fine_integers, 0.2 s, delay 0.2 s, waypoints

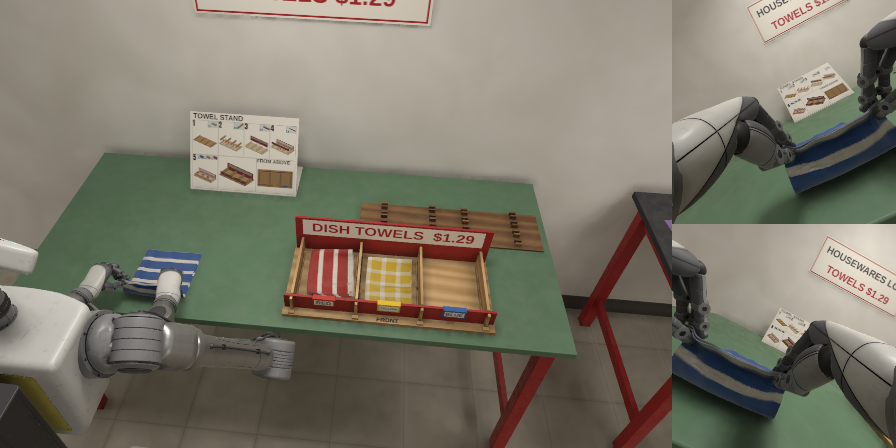R 520 -81 91, 60 21 -77, 79 0 62, 0, tips 16 38 135, 24 54 136, 7 54 137, -11 51 131. L 519 71 89, 60 -21 -77, -79 0 -61, 0, tips 17 -41 135, 25 -54 136, 6 -53 136, -11 -52 132. Base. Camera -464 -684 1363, 71 7 -70, 11 -99 1
51997,-8147,9083,18295,19702,8548,0,1640,3825,13547,2425,5363,13555,700,5428,13705,-1113,5117,13126,51886,7110,8869,-18366,19651,-8529,0,1683,-4073,13520,2531,-5411,13567,611,-5323,13619,-1114,-5151,13159,0,0,0

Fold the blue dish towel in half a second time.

56375,-8313,10261,20379,21343,6177,46,1921,6035,12787,2245,4212,13074,595,4590,13259,-1112,5146,13084,56298,7032,10042,-20543,21302,-6197,0,1883,-6173,12720,2231,-4211,13067,569,-4628,13269,-1115,-5173,13158,-4,57,0
